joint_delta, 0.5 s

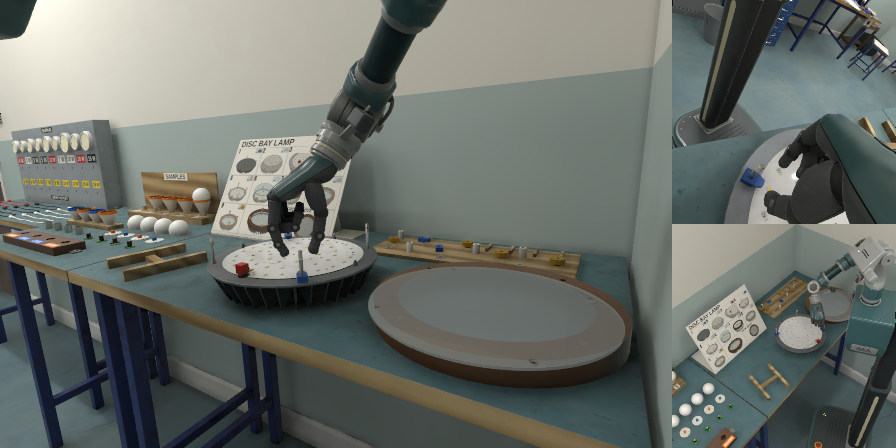R joints 40 83 -81 110 112 -61 -101, 255 -295 97, -10 -4 -99, -38 92 0, 15, tips 15 26 125, 15 69 125, 6 43 74, -10 40 66, -21 39 59. Torso joints 823. Base. Camera -290 -474 249, 96 21 -21, 21 -98 -5

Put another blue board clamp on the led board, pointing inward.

R544576559585538425550499t500500500i500499500m500500500r500500499l500500500 B500500500
